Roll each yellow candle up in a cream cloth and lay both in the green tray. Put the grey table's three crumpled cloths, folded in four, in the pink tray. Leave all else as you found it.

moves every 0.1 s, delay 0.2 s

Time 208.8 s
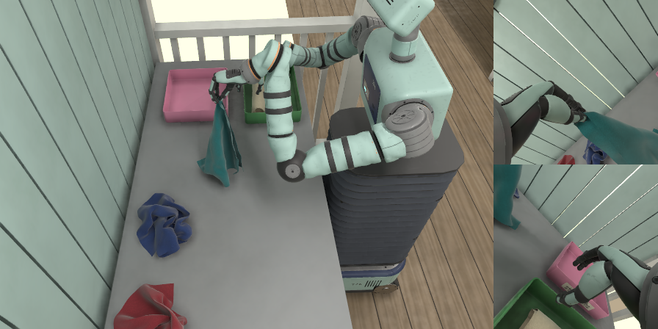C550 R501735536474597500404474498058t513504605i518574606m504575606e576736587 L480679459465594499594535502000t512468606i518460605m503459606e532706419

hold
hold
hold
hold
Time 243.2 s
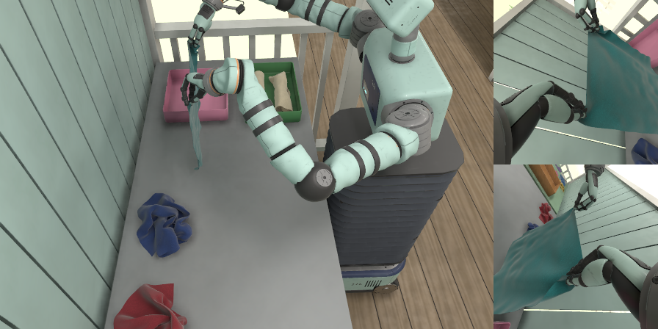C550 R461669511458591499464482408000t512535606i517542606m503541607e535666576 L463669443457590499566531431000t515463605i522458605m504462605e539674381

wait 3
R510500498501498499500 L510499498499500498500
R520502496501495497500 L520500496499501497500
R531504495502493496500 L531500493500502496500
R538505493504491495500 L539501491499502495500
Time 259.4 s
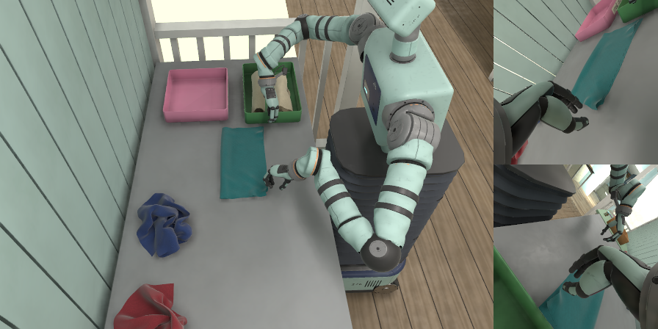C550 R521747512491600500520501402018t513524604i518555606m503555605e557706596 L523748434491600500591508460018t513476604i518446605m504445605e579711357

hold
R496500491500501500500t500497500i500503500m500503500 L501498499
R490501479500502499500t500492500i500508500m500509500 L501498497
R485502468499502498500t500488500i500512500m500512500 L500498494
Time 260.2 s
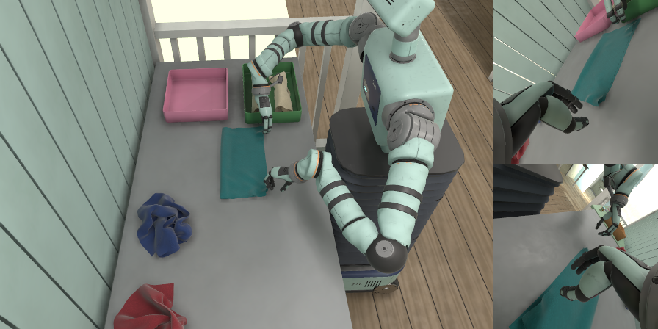C550 R513749496495600499516500401041t513513604i518566606m503566605e544711580 L523747431492600500591508460018t513476604i518446605m504445605e582707354

R485505463498504499500 L501497492
R486505466498504499500 L501497492501500500500
R487505468499504499500 L501497493
R489506470499504499500 L501497492
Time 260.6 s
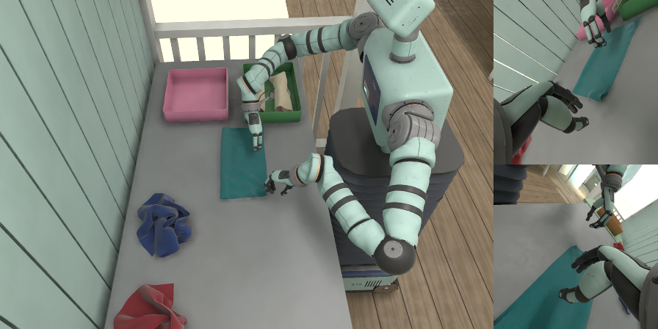C550 R506751479499600498510498401043t513511604i518567606m503567605e537713564 L523747427492600501591508460018t513476604i518446605m504445605e585703352

R490507471 L501497492
R491507471500502501500 L501497493
R493508470 L501497493
R494509471500501501500 L501497493
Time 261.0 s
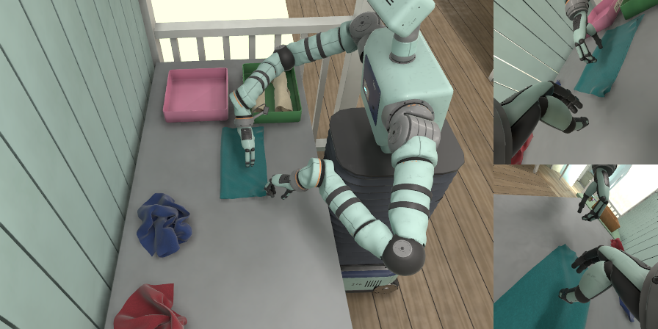C550 R501754467501600498506497400043t513511604i518567606m503567605e534714553 L523746423492600501591508460018t513476604i518446605m504445605e587700350

R494510473500501501500 L501497493501500500500
R495510477500501501500 L501497492
R497509481500501501500 L502497492
R499508487500502501500 L501497493
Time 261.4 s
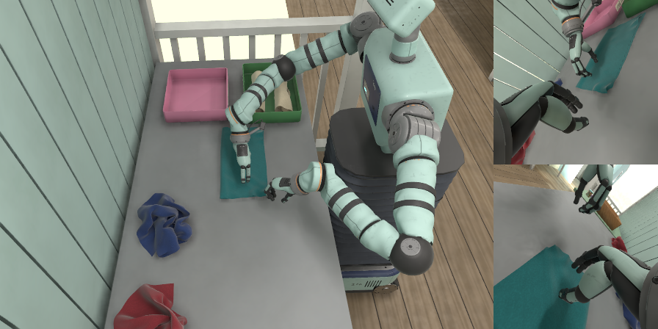C550 R497760452501600499504499400043t513511604i518567606m503567605e533714536 L523746419492600502591509460018t513476604i518446605m504445605e591695348

R500507492 L501497493
R500506497 L501497493
R500505500 L501497493
R501505501 L501497493
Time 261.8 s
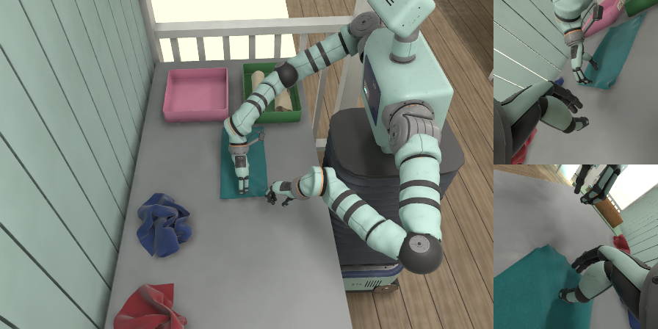C550 R496764447500600499502499400043t513511604i518567606m503567605e534715530 L524745416492600502591509460018t513476604i518446605m504445605e594690347

R501504501 L501497493501500500500
R501503501 L501497494
L501497496
R501501501501500500500i500501500m501501500 L501498498
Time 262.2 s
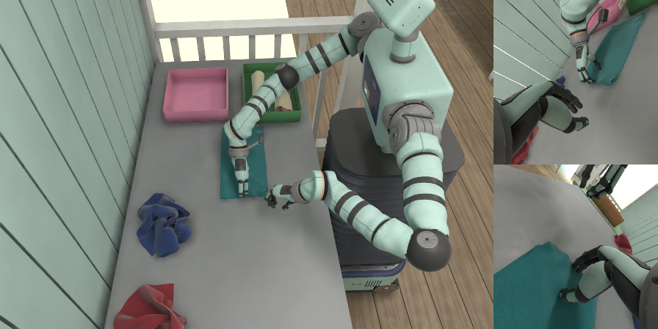C550 R496766447500600499502499400043t513511604i518567606m503567605e535716530 L524744413492600503591509460018t513476604i518446605m504445605e595687346

hold
hold
hold
Rt500506500i500494500m500495500
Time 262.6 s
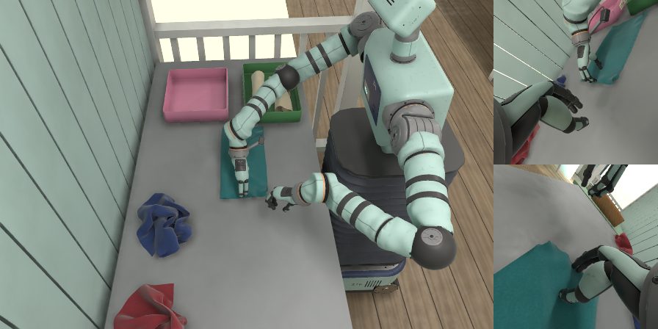C550 R496766446500600499502499400043t513511604i518567605m504567605e535716529 L524744411492600503591509460018t513476604i518446605m504445605e596685346

Rt500512500i500489500m500489500
Rt500512500i500488500m500489500
Rt500511500i500489500m500489500
Rt500504500i500494500m500496500
R501502502t500504500i500495500m500496500
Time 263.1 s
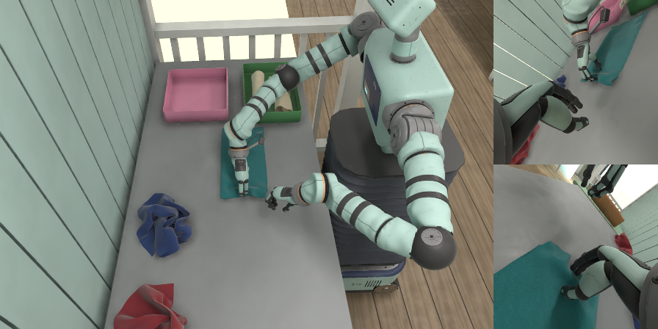C550 R496766446500600499502499400024t512520605i518558606m504557605e535716529 L524744411492600503591509460018t513476604i518446605m504445605e596685346

Rt500504500
Rt501514496i499489497m500495499
Rt503527489i499480492m500490496
Rt503525488i499481492m500490496
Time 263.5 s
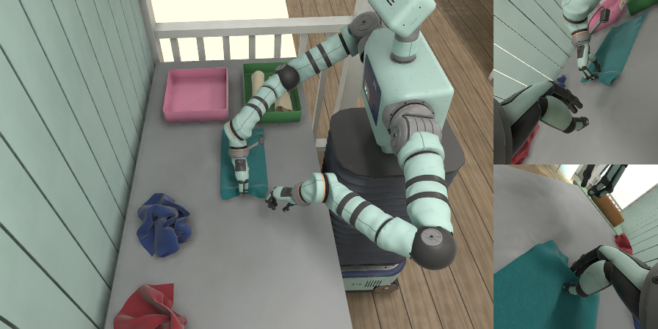C550 R496766446500600499502499400016t512524605i518553606m504552605e535716529 L524744411492600503591509460018t513476604i518446605m504445605e596685346

Rt502514495i500489496m500495499
Rt501508498i500493498m500498500
Rt501505499i500495499
Rt501503499i499496499m500498500
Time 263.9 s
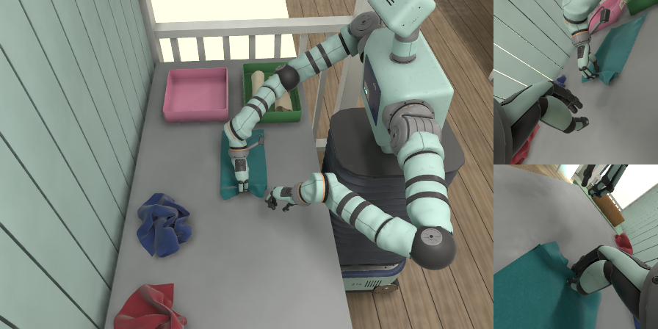C550 R496767446500600500502500400001t513533603i518546604m504547604e535716529 L524744411492600503591509460018t513476604i518446605m504445605e596685346

Rt501502500i500497499
Rt501500500i500498500m500499500
Ri500499500
Rt500499500
hold
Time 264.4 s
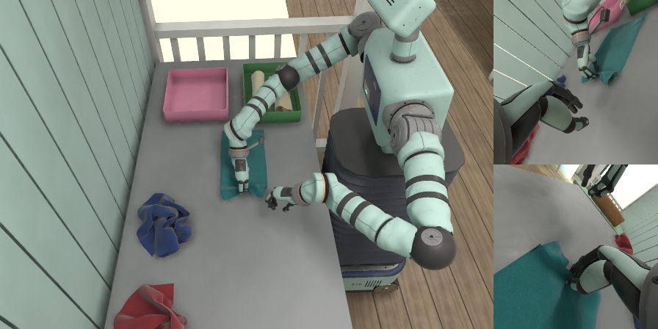C550 R496767446500600500502500400003t513531603i518545605m504547605e535716529 L524744411492600503591509460018t513476604i518446605m504445605e596685346

hold
Rt500499500i500501500
hold
Rt500499501m500500501
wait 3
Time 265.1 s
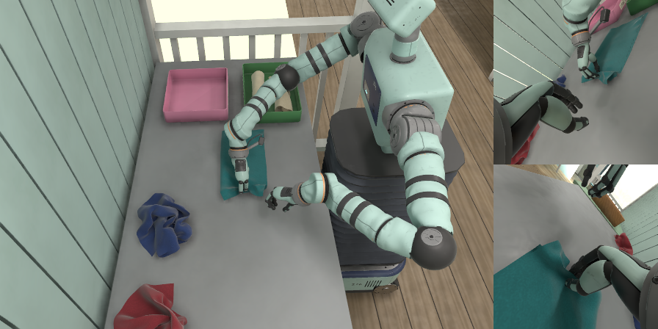C550 R496766446500600499502499400003t512530604i518546605m504547605e535716529 L524744411492600503591509460018t513476604i518446605m504445605e596685346

hold
R501499503
R501496503499500500500
R501491503498500500500i500499500
R501487503498500500500
R501485504498500500500t500498500i500504500m500503499
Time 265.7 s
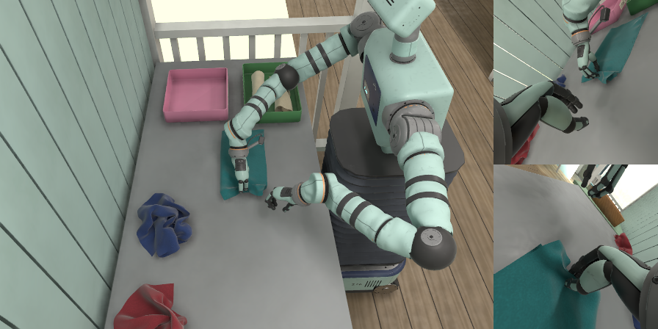C550 R496766447500600499502499400004t512530604i518546605m504547606e535716530 L524744411492600503591509460018t513476604i518446605m504445605e596685346

R502485505498500500500t500497500i500506500m500504499
R501485506497500500500m500504500
R500484508495500500500
R501482512494500500500
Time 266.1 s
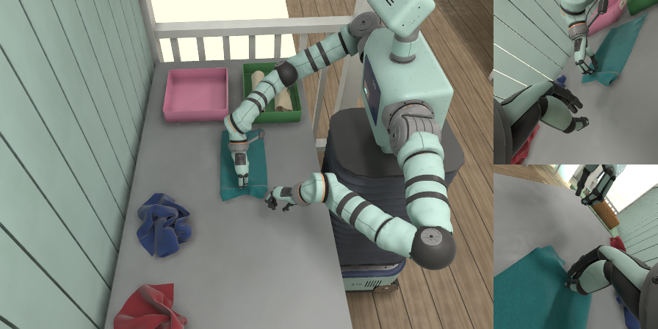C550 R496760448500600496502496400009t512528604i518550605m504550605e534715535 L524744411492600503591509460018t513476604i518446605m504445605e596685346

R501481515494500500500
R501482517494500499500
R501483519494500499500
R501485520494499500500
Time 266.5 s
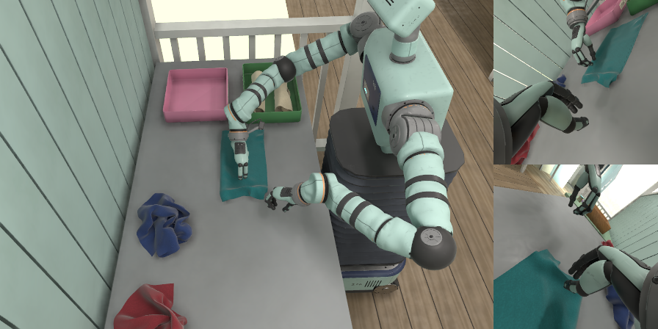C550 R496752453500599487502487401012t512527604i518551605m504551605e534715544 L524744411492600503591509460018t513476604i518446605m504445605e596685346

R500488521493500500500
R500490522493500499500
R501491524493500499500
R501492525493500500500
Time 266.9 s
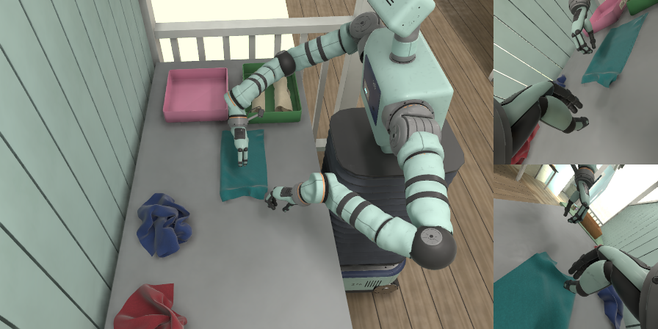C550 R496747460500598478502478402012t512527604i518551605m504551605e536716551 L524744411492600503591509460018t513476604i518446605m504445605e596685346

R500493526494499500500
R500495526494499500500
R501498525493500500500
R501500524493500499500
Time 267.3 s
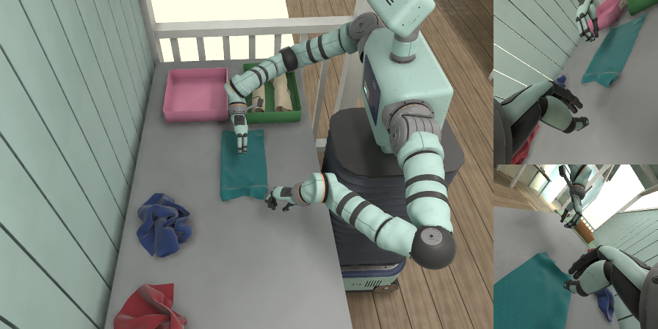C550 R496743472500595467503467406012t512527604i518551605m504551605e541720563 L524744411492600503591509460018t513476604i518446605m504445605e596685346

R500502524494500499500
R500505524495500500500
R500507523494500500500
R500508523494500500500
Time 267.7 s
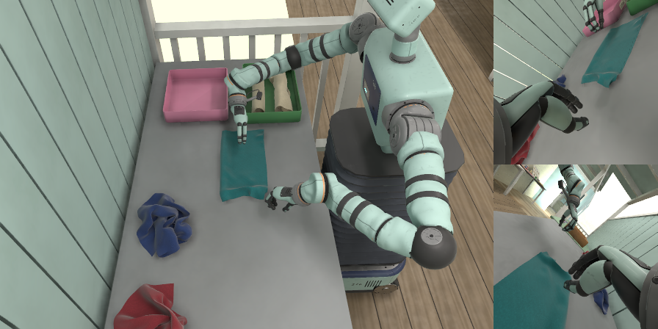C550 R495744481501591459502459409012t512527604i518551605m504551605e545723569 L524744411492600503591509460018t513476604i518446605m504445605e596685346

R500509521494500500500
R500509519495500500500
R501509517495500500500
R501509515496500500500
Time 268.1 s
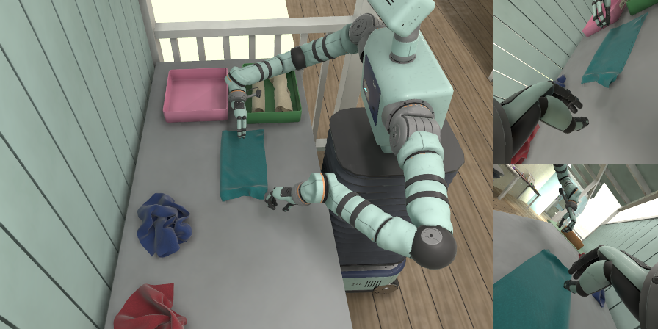C550 R495748492501586450502450414012t512527604i518551605m504551605e553728574 L524744411492600503591509460018t513476604i518446605m504445605e596685346

R500509514497500500500
R500509513497500500500
R501510512497500500500
R501510512497500500500
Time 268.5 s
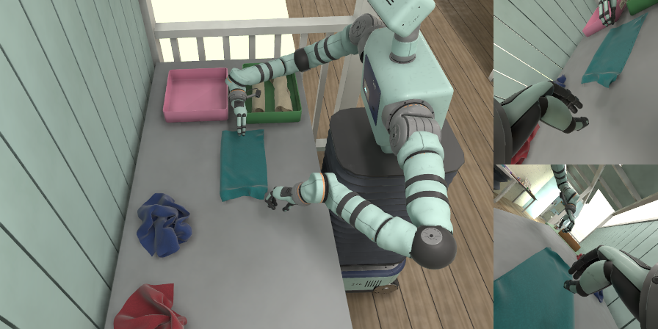C550 R495753498501583445502445417012t512527604i518551605m504551605e556731575 L524744411492600503591509460018t513476604i518446605m504445605e596685346

R500510511498500500500
R501511509498500500500
R501511508497500500500
R501509506498500500500
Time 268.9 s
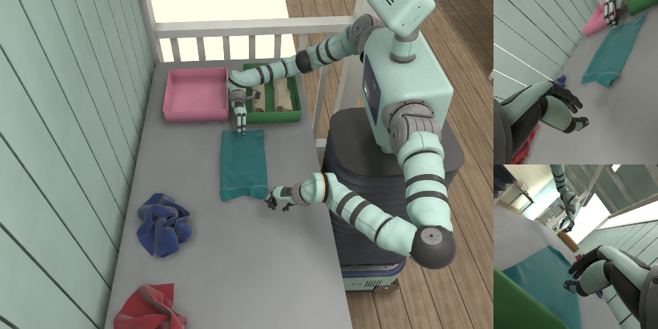C550 R494758503501581441502441419012t512527604i518551605m504551605e558733574 L524744411492600503591509460018t513476604i518446605m504445605e596685346

R501506504499500500500
hold
hold
hold
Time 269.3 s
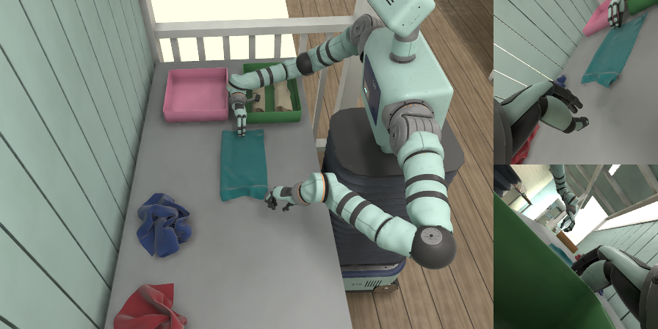C550 R495762505501579439502439421012t512527604i518551605m504551605e559734573 L524744411492600503591509460018t513476604i518446605m504445605e596685346

hold
R500494499502500500500t500497500i500503500m500504500
R501488498505500500500t500491500i500509500m500509500
R501482494508500500500t500486500i500514500m500514500
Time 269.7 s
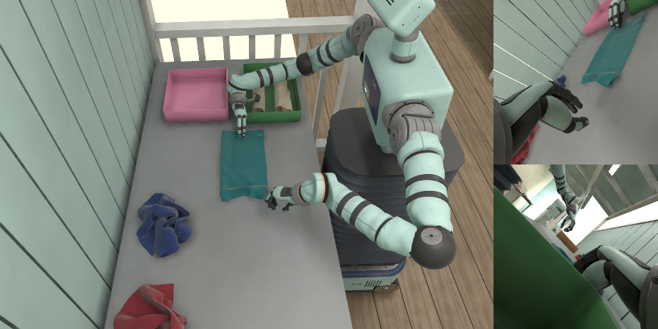C550 R494762505501579439502439421012t512527604i518552605m504552605e559734573 L524744411492600503591509460018t513476604i518446605m504445605e596685346

R501480490511500500500t500483500i500517500m500516500
R501483487512500500500t500486500i500514500m500514500
R500488484511500500500
R500493476511499500500
